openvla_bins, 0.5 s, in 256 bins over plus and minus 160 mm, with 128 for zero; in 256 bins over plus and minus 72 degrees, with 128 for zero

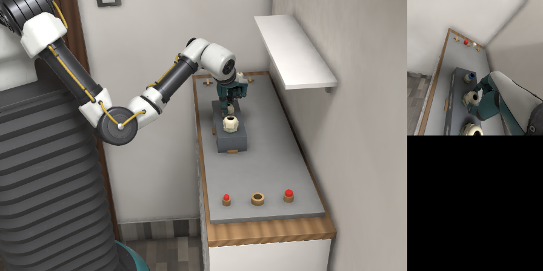R 74 -87 1418, 4 84 54, 38 -51 77, 15, tips 15 26 124, 15 68 125, 6 43 65, -10 40 58, -21 40 52. Base. Camera 796, -3 -84 -54

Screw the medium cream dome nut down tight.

129 128 128 131 191 169 2 128 128 128 128 128 128 128 129 127 128 129 128 128 129 127 128 128 128
